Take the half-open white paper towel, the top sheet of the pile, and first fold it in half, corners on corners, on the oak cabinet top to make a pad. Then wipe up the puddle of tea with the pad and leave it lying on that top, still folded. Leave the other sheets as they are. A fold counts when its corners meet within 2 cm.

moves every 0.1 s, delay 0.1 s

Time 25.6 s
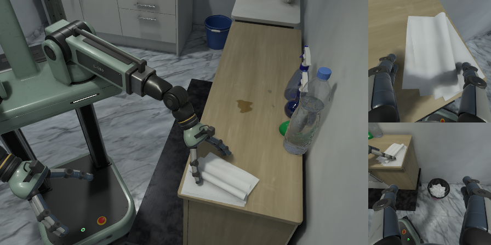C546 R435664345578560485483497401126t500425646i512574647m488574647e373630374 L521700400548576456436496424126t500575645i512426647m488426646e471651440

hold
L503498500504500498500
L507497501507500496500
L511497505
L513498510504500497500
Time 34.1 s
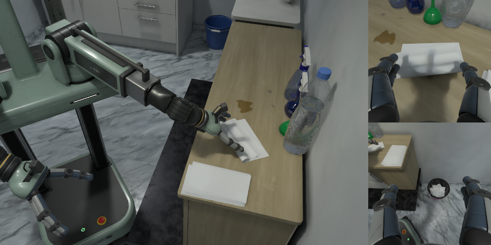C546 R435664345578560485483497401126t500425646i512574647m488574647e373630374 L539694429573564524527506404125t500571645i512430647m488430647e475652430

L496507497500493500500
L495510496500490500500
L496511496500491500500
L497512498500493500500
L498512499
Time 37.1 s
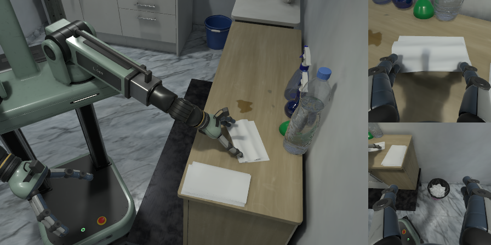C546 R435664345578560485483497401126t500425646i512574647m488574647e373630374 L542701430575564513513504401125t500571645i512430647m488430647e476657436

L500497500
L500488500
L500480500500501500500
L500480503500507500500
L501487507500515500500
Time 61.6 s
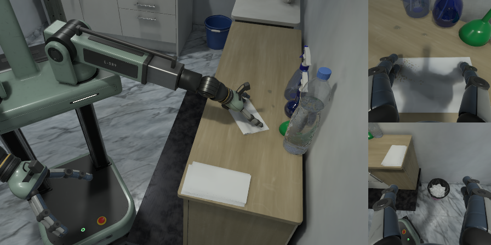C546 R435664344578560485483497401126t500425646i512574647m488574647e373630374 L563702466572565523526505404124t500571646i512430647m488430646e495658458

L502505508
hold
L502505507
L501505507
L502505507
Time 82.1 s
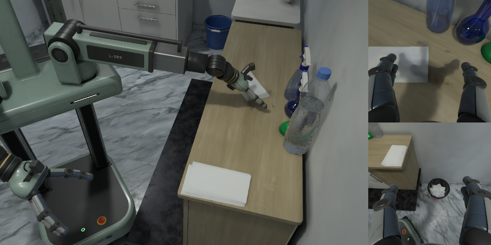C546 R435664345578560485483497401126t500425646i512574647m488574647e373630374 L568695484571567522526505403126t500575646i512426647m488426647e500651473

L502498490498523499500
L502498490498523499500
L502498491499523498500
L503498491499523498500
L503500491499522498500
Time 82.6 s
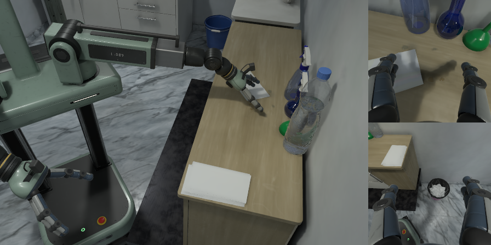C546 R435664345578560485483497401126t500425646i512574647m488574647e373630374 L569695480575566499496503400126t500575646i512426647m488426647e498652481

L503505491499521498500
L502511492499518499500
L501514494499513499500
L500515497
L500515498
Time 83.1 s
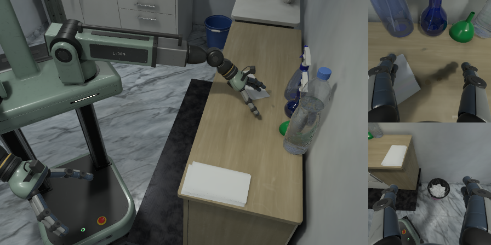C546 R435664345578560485483497401126t500425646i512574647m488574647e373630374 L570698477573565480472502404126t500575646i512426647m488426647e500654488

L499514499
L498509498500501500500
L495505496500502500500
L494504495500503501500
L493503494499503501500
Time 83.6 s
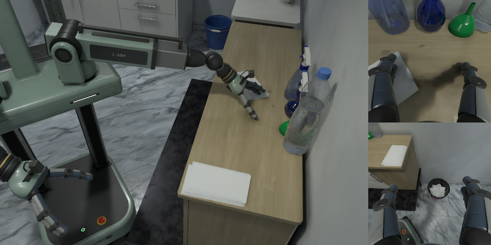C546 R435664345578560485483497401126t500425646i512574647m488574647e373630374 L569702476573564478470502405126t500575646i512426647m488424646e500658489

L492502494499503501500m500503501
L492502494498503501500m500505502
L492501494498504501500m500507503
L492501494498504501500
L492501493499504501500m500509504
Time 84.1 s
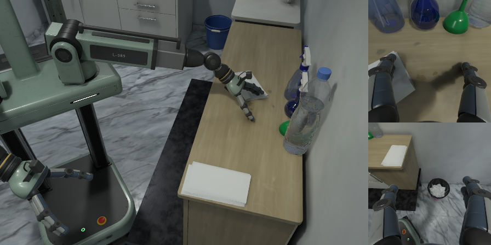C546 R435664345578560485483497401126t500425646i512574647m488574647e373630374 L567702474572564475465503406126t500575646i512426647m488421644e498658489

L492501493499504501500m500510504
L493501493m500511505
L493501494498503501500m500512505
L495501495
L496502496498502501500m500512504
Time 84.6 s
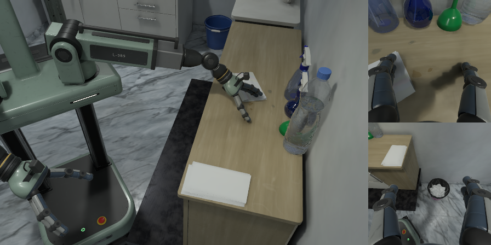C546 R435664345578560485483497401126t500425646i512574647m488574647e373630374 L564702472571564472461503408126t500575646i512426647m488423646e496658489

L498502497m500512504
Lm500512504
Lm500512504
Lm500512504
Lm500512504
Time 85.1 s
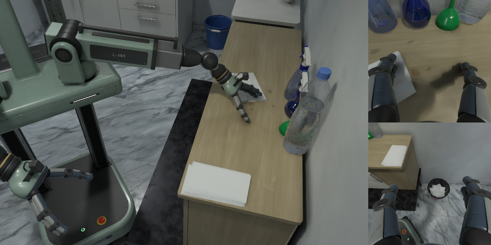C546 R435664345578560485483497401126t500425646i512574647m488574647e373630374 L564702472571564471460503409126t500575646i512426647m488425646e496658489

L498502496m500512504
L496502494498502502500m500512504
L495502492
L494502491498503502500m500512504
L494502491498503501500
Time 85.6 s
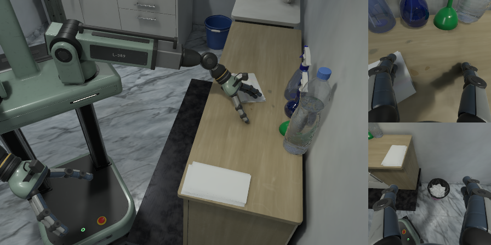C546 R435664345578560485483497401126t500425646i512574647m488574647e373630374 L563702471570564470458503409126t500575646i512426647m488425646e495658489

L494502491498503501500
L494502491498503501500
L494502491498503501500m500513504
L494502491498503502500
L494502491498503502500
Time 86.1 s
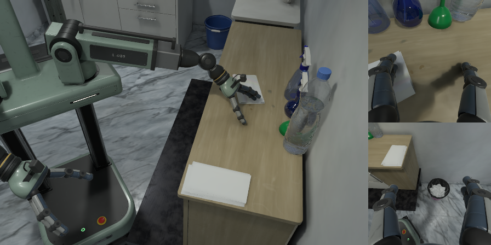C546 R435664345578560485483497401126t500425646i512574647m488574647e373630374 L561702468570564468455503411126t500575646i512426647m488426647e494658488

L494502491498503502500
L494502490498503501500
L494502490498503501500m500511504
L494502491498503501500
L494502491498503502500
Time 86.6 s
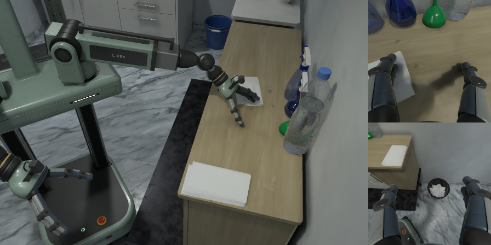C546 R435664345578560485483497401126t500425646i512574647m488574647e373630374 L559702466568564465452503412126t500575646i512426647m488427647e492658487

L494502491498503502500
L494502491498503502500
L494502491498503502500
L494502491498503501500
L494502491498503501500
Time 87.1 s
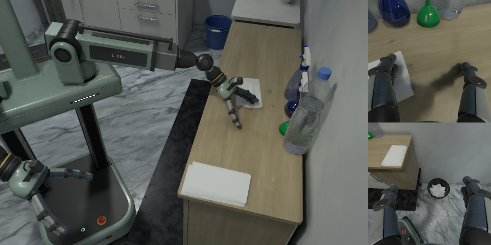C546 R435664345578560485483497401126t500425646i512574647m488574647e373630374 L557701463567564462449503414126t500575646i512426647m488426647e491658486

L494502491498503501500
L495502491498503502500
L495502491498503502500
L495502491498503502500
L494502491499503502500m500511503
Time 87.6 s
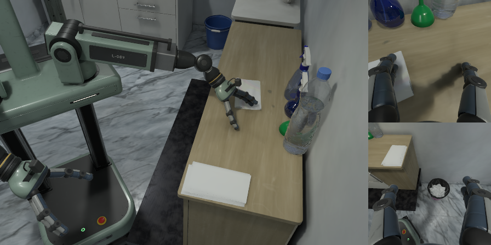C546 R435663345578560485483497401126t500425646i512574647m488574647e373630374 L555701461566564460446503416126t500575646i512426647m488426647e490658485

L494502491499503502500
L494502491499503502500
L494502491498503501500
L493502492498503501500
L492502492498503501500
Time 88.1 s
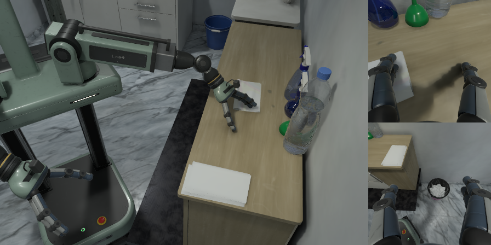C546 R435664345578560485483497401126t500425646i512574647m488574647e373630374 L553702458564564458443503418126t500575646i512426647m488427647e489658484

L491502493498504502500m500509504
L490502494498504502500
L490502496498505502500
L489502497499505502500
L488502498499506502500
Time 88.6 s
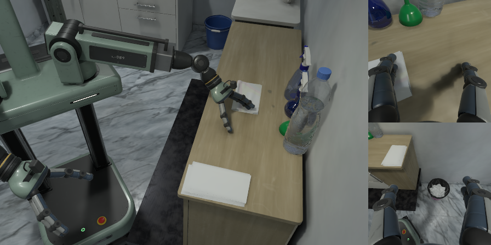C546 R435664345578560485483497401126t500425646i512574647m488574647e373630374 L550701457562564454439503421126t500575646i512426647m488425647e487658485

L488502499499506502500m500511503
L488501500498506502500
L488501501498505502500
L488502502498506502500
L487502502499506502500
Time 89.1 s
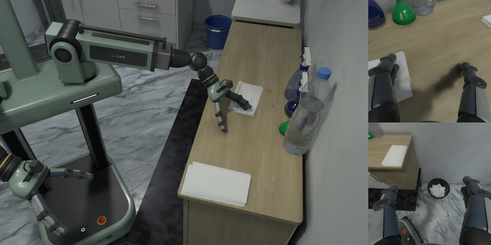C546 R435664345578560485483497401126t500425646i512574647m488574647e373630374 L546701457558564450433503426126t500575646i512426647m488428647e486658487

L487502503499506502500m500507502
L486502503499506502500m500506502
L485502504499507502500
L484502504499508502500m500505502
L483502504499508502500m500504502
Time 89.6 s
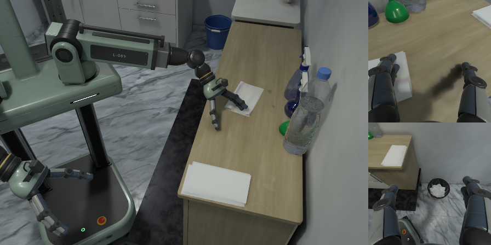C546 R435664345578560485483497401126t500425646i512574647m488574647e373630374 L541701458554564445427503432126t500575646i512426647m488429647e484657490

L482502505498509502500
L480502506499510502500m500505502
L480502507499510502500
L484502505499508502500
Lm500506502
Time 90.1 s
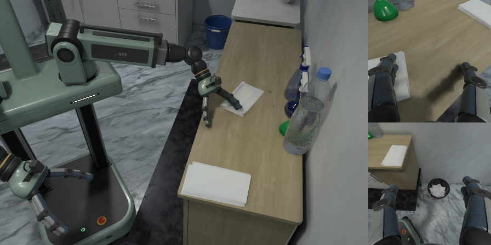C546 R435664345578560485483497401126t500425646i512574647m488574647e373630374 L534701460546564439419503442126t500575646i512426647m488426647e482658494

hold
Lm500506502
hold
hold
L499491500
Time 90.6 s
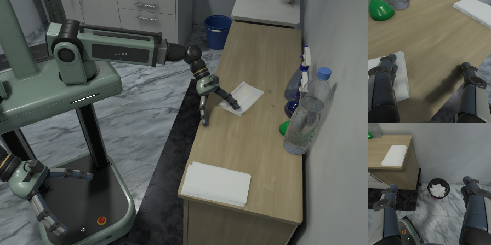C546 R435664345578560485483497401126t500425646i512574647m488574647e373630374 L532701461544564437417503444126t500575646i512426647m488425646e481658496

L499479501m500507502
L499462506
L499450513m500498500
L497448526m500495499
L495450537
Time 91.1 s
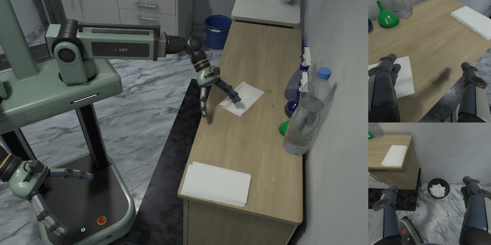C546 R435664345578560485483497401126t500425646i512574647m488574647e373630374 L532691463543564437417501444126t500575646i512426647m488429648e481651497

L493455545m500498499
L492458547
L493463542
L494469535
L496479523
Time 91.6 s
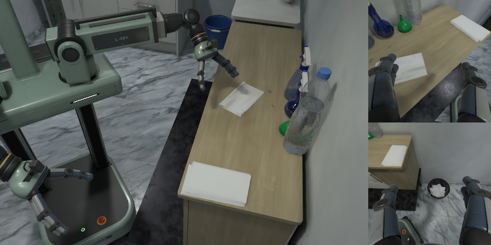C546 R435664345578560485483497401126t500425646i512574647m488574647e373630374 L530674479543564437417501444126t500575646i512426647m488426647e479637509

hold
hold
hold
hold
hold
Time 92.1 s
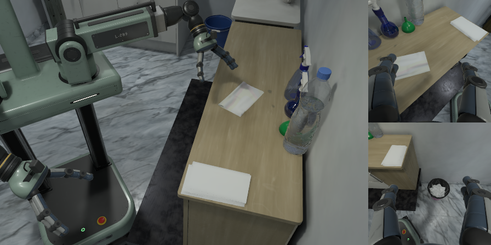C546 R435664345578560485483497401126t500425646i512574647m488574647e373630374 L529670484543564437417501444126t500575646i512426647m488426647e479633514

hold
hold
hold
hold
hold
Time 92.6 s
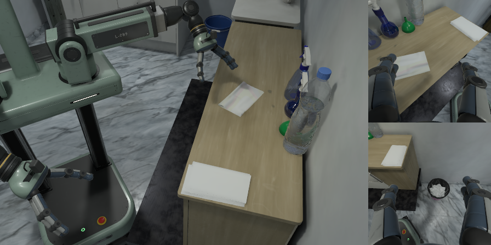C546 R435664345578560485483497401126t500425646i512574647m488574647e373630374 L529670484543564437417501444126t500575646i512426647m488426647e479633514

hold
hold
hold
hold
hold
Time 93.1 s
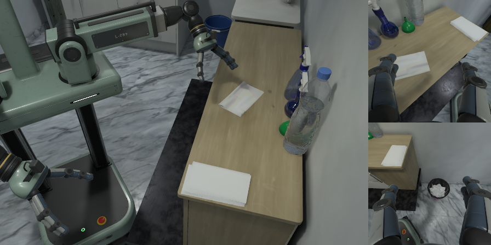C546 R435664345578560485483497401126t500425646i512574647m488574647e373630374 L529670484543564437417501444126t500575646i512426647m488426647e479633514

hold
hold
hold
hold
hold
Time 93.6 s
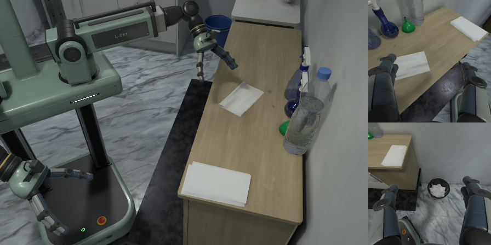C546 R435664345578560485483497401126t500425646i512574647m488574647e373630374 L529670484543564437417501444126t500575646i512426647m488426647e479633514

done
